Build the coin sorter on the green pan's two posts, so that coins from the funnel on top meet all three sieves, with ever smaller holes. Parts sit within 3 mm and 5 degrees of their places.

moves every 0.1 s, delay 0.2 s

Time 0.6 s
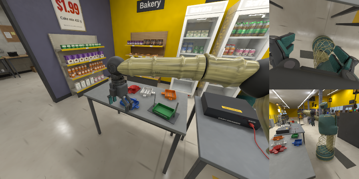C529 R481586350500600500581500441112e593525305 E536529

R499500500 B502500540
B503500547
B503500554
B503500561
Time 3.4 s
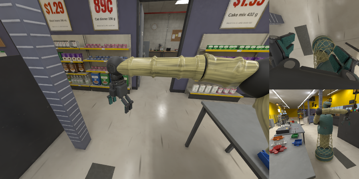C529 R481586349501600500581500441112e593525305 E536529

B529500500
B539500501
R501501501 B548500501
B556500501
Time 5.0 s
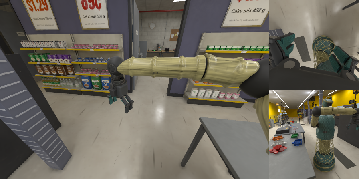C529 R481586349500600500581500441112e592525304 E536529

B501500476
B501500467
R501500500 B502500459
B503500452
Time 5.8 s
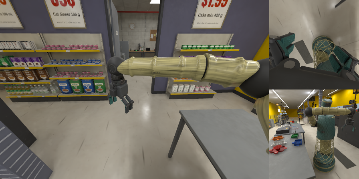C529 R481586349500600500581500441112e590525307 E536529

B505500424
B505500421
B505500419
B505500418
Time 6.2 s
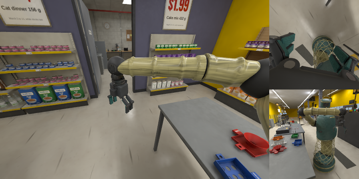C529 R482586349500600500581500441112e590525308 E536529

R500500500 B505500420
B505500422
B505500425
B505500427
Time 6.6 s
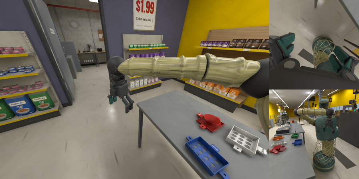C529 R482586350500600500581500441112e590525308 E536529

B505500433
B504500438
B504500445
B503500453
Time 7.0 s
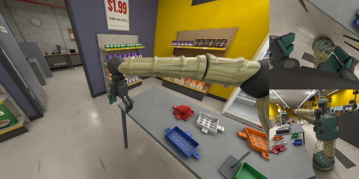C529 R482586350500600500581500441112e591525307 E536529

R499500500 B502500461
B502500469
B502500478
R499500501 B501500488
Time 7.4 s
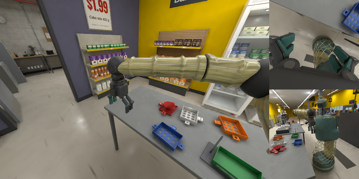C529 R481586350500600500581500441112e592525306 E536529

R498500500
hold
hold
hold
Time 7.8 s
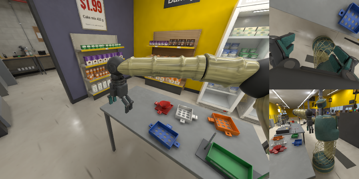C529 R481586349500600500581500441112e593525305 E536529

B500500500 E495502
E474511
E442525
E411539
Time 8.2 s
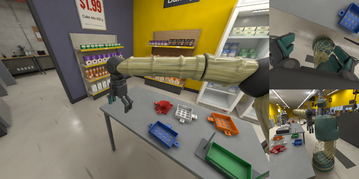C529 R480586349500600500582500442112e592525307 E535529

E392547
E391547
E410539
E444524
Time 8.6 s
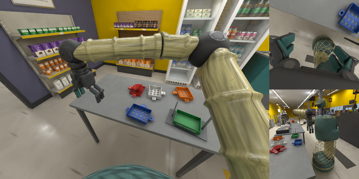C538 R436582333500600500597500476112e556521334 E514539

hold
hold
hold
hold
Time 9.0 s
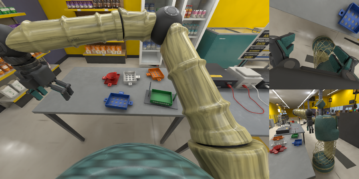C545 R412579315500600500600500501112e528519345 E500545

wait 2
R501500501500502500488
R503500503500505500500
R508500508500513500500
R514500514500521500500
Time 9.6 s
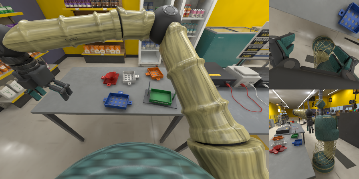C545 R411579314500600500600500500111e527519346 E499545

R519499518500527500500
R521499521500531500500
R521499522500534500500
R521500522500534500500
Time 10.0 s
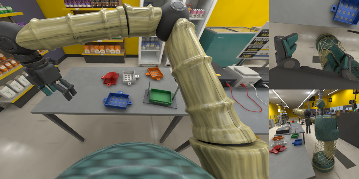C545 R417579320500600500596500471100e534515345 E499545

R522503522500534500500
R523506523500534500500
R522512523500533500500
R521518522500534500500
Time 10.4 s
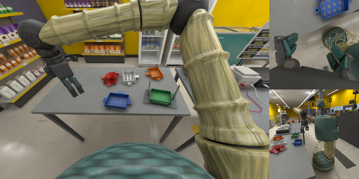C545 R426580330500600500569500427100e545509344 E499545

R521522522500533500500
R521523522500533500500
R522524522500534500500
R522525522500534500500
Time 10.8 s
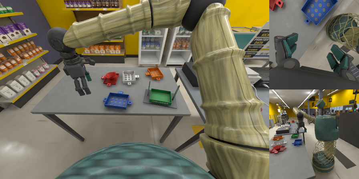C545 R436587340500600500524500403100e554507343 E499545

R522525522500533500500e511493495
R522525522500534500500e509493495
R521524522500534499500
R522524522500534499500
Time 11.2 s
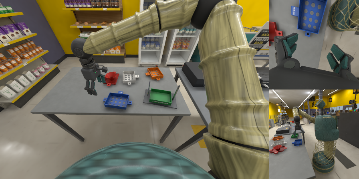C545 R445598350500600500473500404100e560504341 E499545

R522525523500534500500
R522524522501533500500
R522525522501534500500
R521524522500533500500
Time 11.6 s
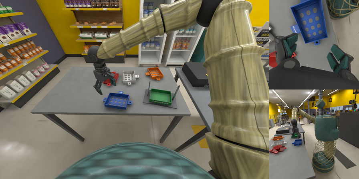C545 R455609360500600499428499430100e563503340 E499545

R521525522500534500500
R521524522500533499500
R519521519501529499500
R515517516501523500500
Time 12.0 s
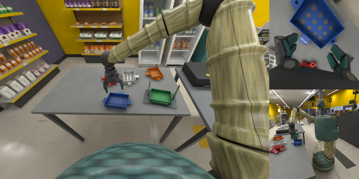C545 R464620370499600499403499475100e564503340 E499545

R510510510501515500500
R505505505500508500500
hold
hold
